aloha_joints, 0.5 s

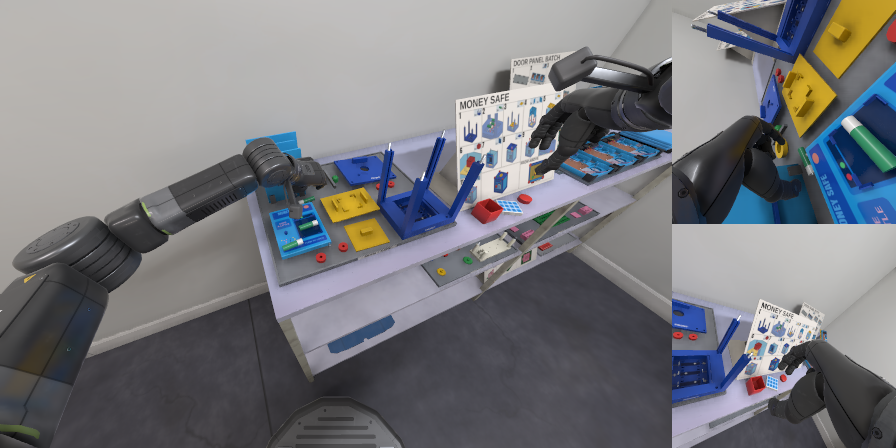R joints 134 70 -95 119 65 -87 65, 502 -350 271, 25 -9 -97, 91 -33 26, 44, tips 15 17 124, 23 76 125, 6 77 125, -10 40 66, -22 39 60. L joints 85 29 -74 86 52 -57 -12, 666 81 64, 48 26 -84, -48 88 0, 38, tips 15 -10 124, 15 -84 126, 6 -43 74, -10 -40 66, -22 -39 60. Torso joints 188. Base. Head 0 38. Camera 157 -1 470, 68 0 -73, 0 -100 0
[1.491, 0.502, -1.290, 1.508, 0.900, -0.996, -0.204, 0.40, 0.015, -0.010, 0.124, 0.015, -0.084, 0.126, 0.006, -0.043, 0.074, -0.010, -0.040, 0.066, -0.022, -0.039, 0.060, 2.336, 1.224, -1.665, 2.074, 1.142, -1.526, 1.136, 0.46, 0.015, 0.017, 0.124, 0.023, 0.076, 0.125, 0.006, 0.077, 0.125, -0.010, 0.040, 0.066, -0.022, 0.039, 0.060, 0.188, 0.000, 0.000, 0.000, -0.001, 0.663]

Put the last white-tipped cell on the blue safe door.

[1.448, 0.494, -1.299, 1.463, 0.875, -0.940, -0.224, 0.40, 0.015, -0.010, 0.124, 0.015, -0.084, 0.126, 0.006, -0.044, 0.074, -0.010, -0.040, 0.066, -0.021, -0.039, 0.060, 2.335, 1.224, -1.665, 2.073, 1.142, -1.526, 1.136, 0.46, 0.015, 0.017, 0.124, 0.023, 0.076, 0.125, 0.006, 0.076, 0.125, -0.010, 0.040, 0.066, -0.021, 0.039, 0.060, 0.188, 0.000, 0.000, 0.000, -0.001, 0.663]
